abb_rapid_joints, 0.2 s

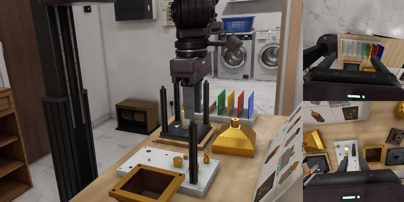R joints 84 35 -113 67 -64 5 -55, 562 -264 176, 0 0 -100, 0 -100 0, 34. L joints 95 57 -117 107 -67 -4 48, 433 278 227, 0 0 -100, 100 0 0, 110. Torso joints 945. Base. Camera 758 -798 376, -47 83 -29, 88 47 -6
T_ROB_R: MoveAbsJ [84.2,34.7,-113.0,67.5,-63.5,5.3,-54.7], vmax, fine, tool0;
T_ROB_R: g_MoveTo 33.7;
T_ROB_L: MoveAbsJ [95.0,57.4,-117.5,106.9,-66.7,-4.1,47.9], vmax, fine, tool0;
T_ROB_L: g_MoveTo 110.0;
Set_torso [944.6];
Set_base [0.0,0.0,0.0];

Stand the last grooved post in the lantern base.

T_ROB_R: MoveAbsJ [84.0,34.6,-113.0,67.4,-63.3,5.2,-54.7], vmax, fine, tool0;
